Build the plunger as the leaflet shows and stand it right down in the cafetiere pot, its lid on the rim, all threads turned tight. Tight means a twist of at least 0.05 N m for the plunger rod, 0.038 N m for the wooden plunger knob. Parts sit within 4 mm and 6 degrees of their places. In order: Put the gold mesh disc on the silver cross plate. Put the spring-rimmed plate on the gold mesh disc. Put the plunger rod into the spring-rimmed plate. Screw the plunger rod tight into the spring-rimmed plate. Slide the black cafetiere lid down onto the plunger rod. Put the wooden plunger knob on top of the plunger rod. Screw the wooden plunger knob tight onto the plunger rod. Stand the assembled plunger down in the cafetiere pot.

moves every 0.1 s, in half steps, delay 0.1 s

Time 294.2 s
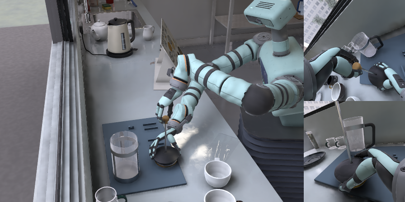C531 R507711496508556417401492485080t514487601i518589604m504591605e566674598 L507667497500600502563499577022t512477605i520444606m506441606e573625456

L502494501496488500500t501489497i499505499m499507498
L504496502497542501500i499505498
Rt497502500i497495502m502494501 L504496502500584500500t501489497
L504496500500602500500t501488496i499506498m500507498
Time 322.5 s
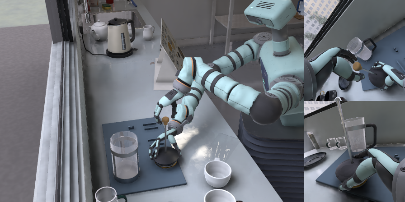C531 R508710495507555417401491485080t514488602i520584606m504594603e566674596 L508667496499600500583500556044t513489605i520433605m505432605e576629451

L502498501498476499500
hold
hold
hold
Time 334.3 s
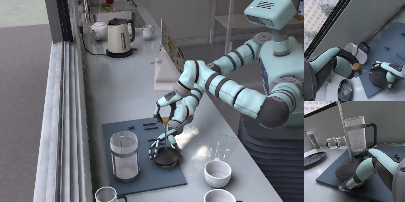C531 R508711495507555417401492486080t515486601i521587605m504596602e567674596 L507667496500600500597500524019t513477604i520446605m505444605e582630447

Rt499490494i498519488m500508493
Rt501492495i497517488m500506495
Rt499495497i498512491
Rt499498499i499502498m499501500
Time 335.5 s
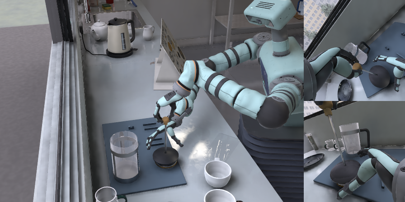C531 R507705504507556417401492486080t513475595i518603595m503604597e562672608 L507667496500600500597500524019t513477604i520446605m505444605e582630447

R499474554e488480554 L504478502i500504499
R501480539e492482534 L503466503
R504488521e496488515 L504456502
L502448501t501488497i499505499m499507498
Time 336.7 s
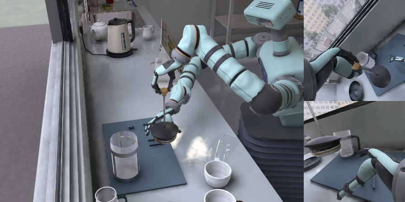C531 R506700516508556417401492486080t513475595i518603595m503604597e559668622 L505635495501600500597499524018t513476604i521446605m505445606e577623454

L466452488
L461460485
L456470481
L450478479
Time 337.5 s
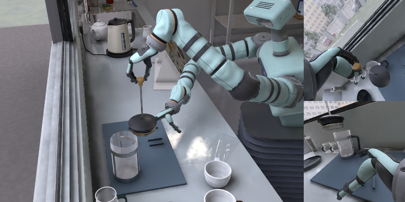C531 R506700516508556417401492486080t513475595i518603595m503604597e559668622 L485622487501600500597499524018t513476604i521447605m505445606e564619468

R504496502 L455500483
L464500487
L472498488
L480498491
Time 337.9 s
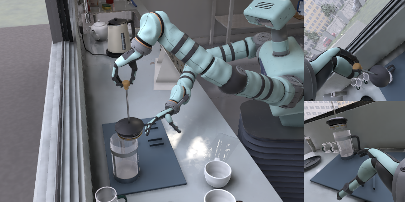C531 R506700516508556417401492486080t513475595i518603595m503604597e559668622 L474622482501600500597499524018t513476604i521447605m505445606e558618478

L488498497
L494496498
L500496500
hold
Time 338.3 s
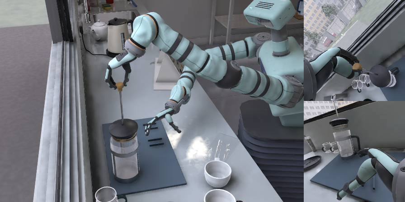C531 R506700516508556417401492486080t513475595i518603595m503604597e559668622 L470622480501600500597499524018t513476604i521447605m505445606e556617484

hold
hold
hold
L509496504
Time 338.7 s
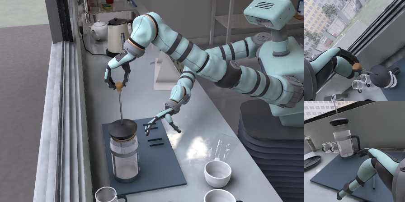C531 R506700516508556417401492486080t513475595i518603595m503604597e559668622 L470623480500600500597500524018t513476604i521447605m505445606e556617484

hold
hold
L507496503
hold
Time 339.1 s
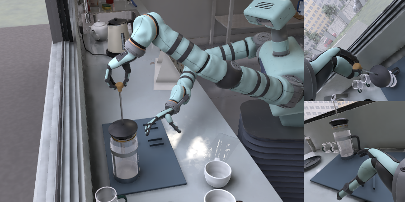C531 R506700516508556417401492486080t513475595i518603595m503604597e559668622 L470623480500600500597500525018t513476604i521447605m505445606e556617483

hold
hold
L507498503
hold
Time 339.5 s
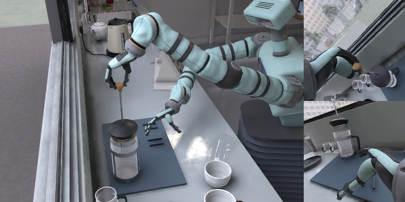C531 R506700516508556417401492486080t513475595i518603595m503604597e559668622 L470623480500600500597500524018t513476604i521447605m505445606e556617483

L506500502t500485495m500509496
L506500502
L506502502
L506502502
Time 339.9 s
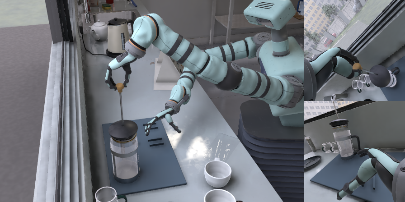C531 R506700516508556417401492486080t513475595i518603595m503604597e559668622 L470623480500600500597500524018t513477604i521447605m505445605e556618482

L506504502
L506506502
L506504502
L505504504
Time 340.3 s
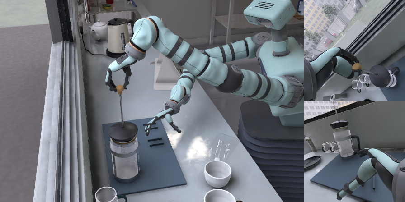C531 R506700516508556417401492486080t513475595i518603595m503604597e559668622 L470625480500600500597500525018t513477604i521447605m505445605e556620480

L505504504
L506502502
L506500502
L506500502
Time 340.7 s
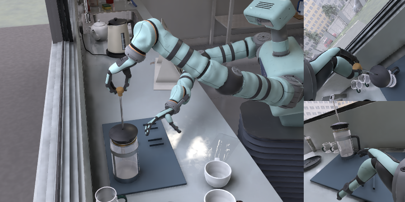C531 R506700516508556417401492486080t513475595i518603595m503604597e559668622 L470627480500600500597500524018t513477604i521447605m505445605e556621478

hold
hold
hold
hold
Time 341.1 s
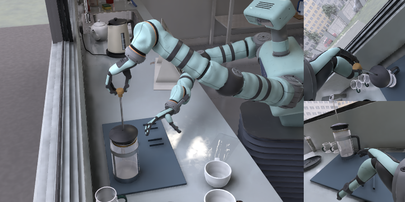C531 R506700516508556417401492486080t513475595i518603595m503604597e559668622 L470628480500600500597500525018t513477604i521447605m505445605e556621478

hold
hold
hold
hold
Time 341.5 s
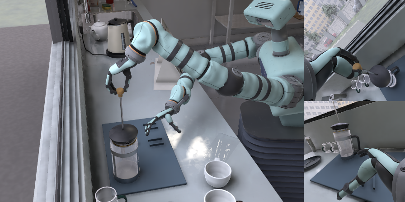C531 R506700516508556417401492486080t513475595i518603595m503604597e559668622 L470628480500600500597500524018t513477604i521447605m505445605e556621478

hold
L505496504
hold
L505496504
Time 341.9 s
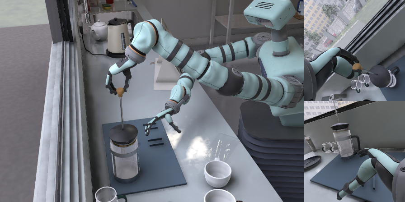C531 R506700516508556417401492486080t513475595i518603595m503604597e559668622 L470628480500600500597500524018t513477604i521447605m505445605e556621478

L505496504
L505496504
L505496504
hold
L506498502
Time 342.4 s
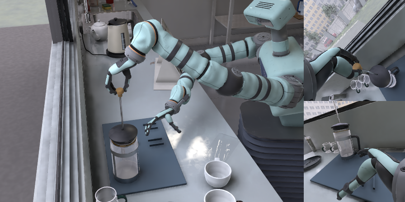C531 R506700516508556417401492486080t513475595i518603595m503604597e559668622 L470628481500600500597500524018t513477604i521447605m505445605e556621478

hold
L506500502
hold
L505500504
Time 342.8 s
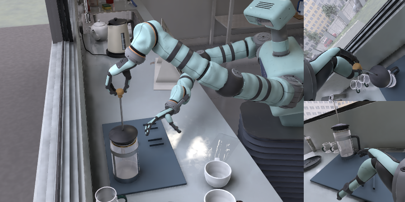C531 R506700516508556417401492486080t513475595i518603595m503604597e559668622 L470629481500600500597500524018t513477604i521447605m505445605e556622478

L505500504
L506500502
L506500502
L506500502
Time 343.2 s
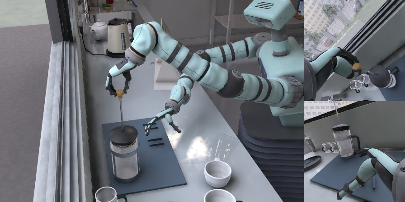C531 R506700516508556417401492486080t513475595i518603595m503604597e559668622 L470629481500600500597500524018t513477604i521447605m505445605e556622477

hold
hold
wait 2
L506496502
L506498501
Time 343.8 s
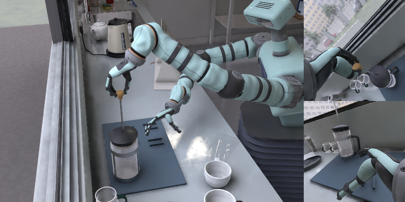C531 R506700516508556417401492486080t513475595i518603595m503604597e559668622 L470630481500600500597500524018t513477604i521447605m505445605e557623476

L506504501
L506506502
L506506502
L506508502
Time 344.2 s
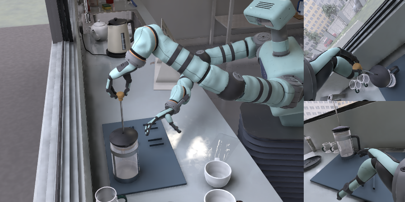C531 R506700516508556417401492486080t513475595i518603595m503604597e559668622 L470631480500600500597500524018t513477604i521447605m505445605e557624475

L505508504
L506510502
L506522502
L504534502
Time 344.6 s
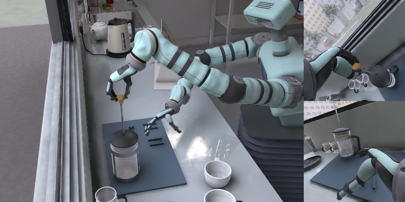C531 R506700516508556417401492486080t513475595i518603595m503604597e559668622 L470634480500600499597500525018t513477604i521447605m505445605e558625473

L504542502
L503548503e508522482
L504550502e506520481
L506550502
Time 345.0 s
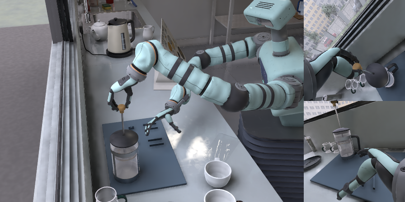C531 R506700516508556417401492486080t513475595i518603595m503604597e559668622 L470645481500600499597500524018t513477604i521447605m505445605e559630467

L506548502
L503548503
L504544502502500501500
L504536502
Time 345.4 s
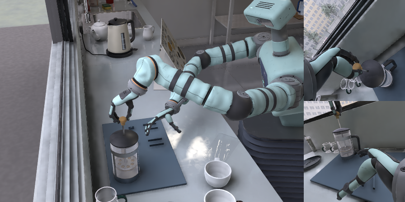C531 R506700516508556417401492486080t513475595i518603595m503604597e559668622 L470657481500600499597500525018t513477604i521447605m505445605e561635463

L504524502
L504514502
L503508503
L503506503
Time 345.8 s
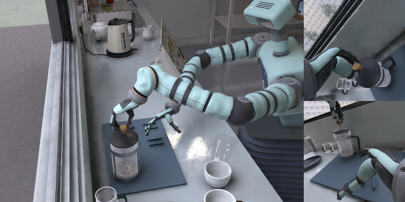C531 R506700516508556417401492486080t513475595i518603595m503604597e559668622 L470664480500600500597500524018t513477604i521447605m505445605e562638461

L504502502
hold
hold
Lt500489497i499505499m500507497
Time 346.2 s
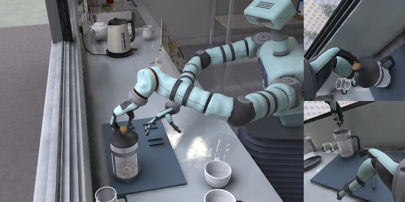C531 R506700516508556417401492486080t513475595i518603595m503604597e559668622 L470665481500600500597500524018t513477604i521447605m505445605e562638461

Lt500496499i499502499m500502499
Lt500501500i500499500m500499500
Lt500501500i500499500m500499500
Lt500502500i500498500m500498500
Lt500502500i500498500m500498500
Lt500506500i500493500m500494500
Lt500511500i500488500m500490500
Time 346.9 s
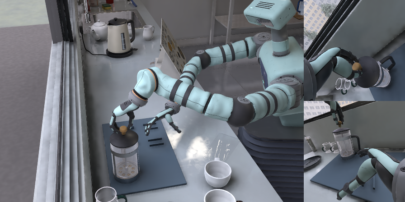C531 R506700516508556417401492486080t513475595i518603595m503604597e559668622 L470666480500600500597500524025t513480604i521444605m505442605e562638461

Lm500491500
Lt500506500
hold
Li499499500
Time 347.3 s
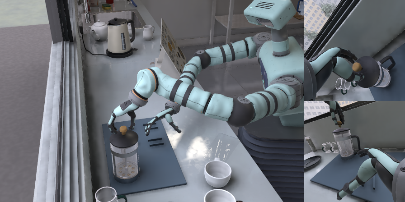C531 R506700516508556417401492486080t513475595i518603595m503604597e559668622 L470666480500600500597500524045t513490604i521432605m505432605e562638461

L503494503
L503484503
L504470502
L504456502
L504450502
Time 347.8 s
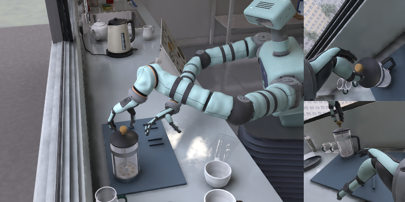C531 R506700516508556417401492486080t513475595i518603595m503604597e559668622 L470661480500600500597500525046t513490604i520432605m505432605e562637461

L503458503
L503468503
L504480502
hold
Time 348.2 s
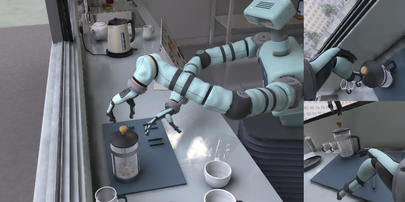C531 R506700516508556417401492486080t513475595i518603595m503604597e559668622 L470654481500600500597500524046t513490604i520432605m505432605e561634464

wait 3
L502496501
L500496500
hold
hold
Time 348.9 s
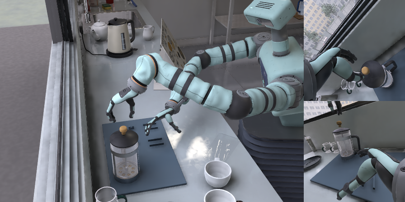C531 R506700516508556417401492486080t513475595i518603595m503604597e559668622 L470654480500600500597500524046t513490604i520432605m505432605e560634464

hold
R503488519503500499500t500504503i500494504m500494504 L506494501
R502476536508500497500t500511506i500489507m500488507 L509494499
R502462555514500493500t500511506i500488507m500487507 L513492501
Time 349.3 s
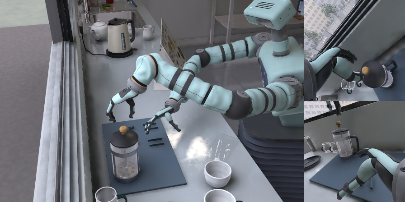C531 R506698519508557418401493486080t513477597i518600597m503601599e558667623 L470653480500600500597500524046t513490604i520432605m505432605e561634464

R503454573517498490500i500488506m500488505 L514492497
R503448584520498489500t500504502i500489504m500489502e504382547 L517492496
R502444588522498490500t500504502i500491502m500490501 L517494496
R501442590522498490500t500507503i500492501m500489501 L519492495
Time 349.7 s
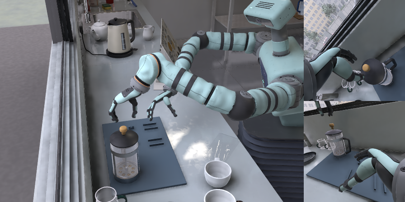C531 R506689535512567426401502485080t513487602i518586605m503586605e558647634 L473653479500600500597500524046t513490604i520432605m505432605e562633462

R503444590523498488500t500512502i500490500m500487500 L522492494
R503444589523498488500t500511501i500487500m500488500 L523492492
R503442589523498488500t500509500i500487500m500489500 L523490492
R501442590523498488500t500510500i500494500m500495500 L525490491
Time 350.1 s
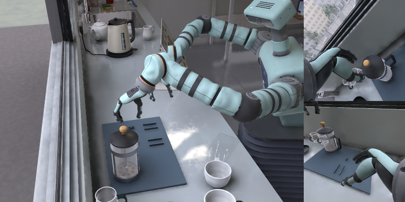C531 R506677555518576438402513486060t513499605i518572605m503571605e563631645 L477652477500600500597500525046t513490604i520432605m505432605e566633458

R501444590523498488500t500512500i500496500m500496500 L528490490
R502444588524498489500t500503500i500498500m500499500 L531490489
R501444590524498489500t500505500i500494500m500496500 L530490491
R501444590523498488500i500499500m500499500 L528490490
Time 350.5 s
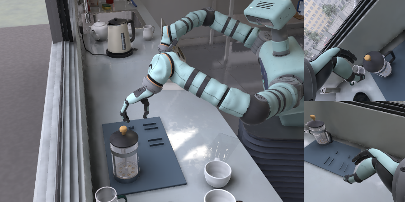C531 R506666575526584452403523489046t513508605i518566605m503566605e568625654 L483650475499600500597501524046t513490604i520432605m505432605e571632454

R499444589523498488500t500505500 L529488488
R499444589522498490500i500499500m501500500 L531488489
R499446589522498490500t500506500i500496500m500498500 L530490491
R498446591523498488500t500501500i500501500m500501500e511476489 L528490490
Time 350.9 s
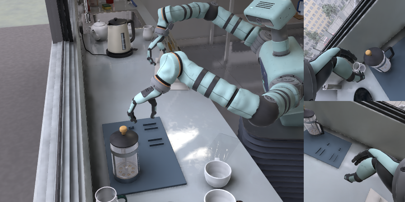C531 R506654595533588466406533492040t513512605i518564605m504565605e572619657 L489649472500600500597500524046t513490604i520432605m505432605e576631451

R500450591523498488500i500502500m500501500e503476482 L526490490
R500458591522500490500e502484486 L525490493
R499468589519500491500e496498489 L523490492
R500478587517498492500e492508494 L522490494
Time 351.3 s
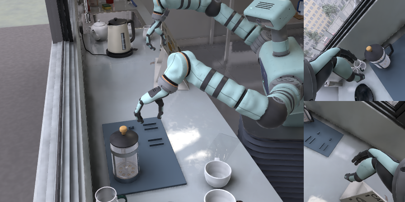C531 R506644615541589479409541498039t512513605i518565605m504566605e575614656 L494648469500600500597500524046t513490604i520432605m505432605e581631448

R500490585517498492500e493508495 L519492495
R500498585516500494500e494510499 L517492496
R500504585513500495500 L515494496
R501508583511498494500 L514494497
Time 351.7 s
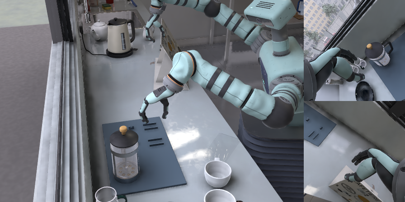C531 R505643634546588489411546502040t512513605i518565605m504566605e575615657 L498647468500600500597500524046t513490604i520432605m505432605e584630446

R501508579511498494500 L512494497
R502506562511500496500 L510494498
R503504543 L509494499
R504502521504500500500
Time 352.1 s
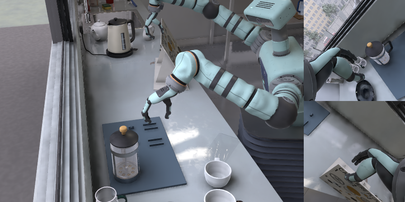C531 R505645650550587496413550505040t512513605i518565605m504566605e574618658 L500646467500600500597500524046t513490604i520432605m505432605e586630445

hold
R504498502
hold
R504500500t500503500i500498500m500497500
R511510500i500499500m500499500e499514513
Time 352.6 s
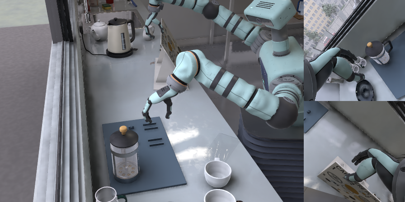C531 R505645651550587497413550506040t512513605i518565605m504566605e574618659 L500646467500600500597500524046t513490604i520432605m505432605e587630445

R517520501t501509499i500495500m500497500
R521528502t500503500i500496500m500497500
R523528501t500507499i500495500
R522530499t500499500i500499500
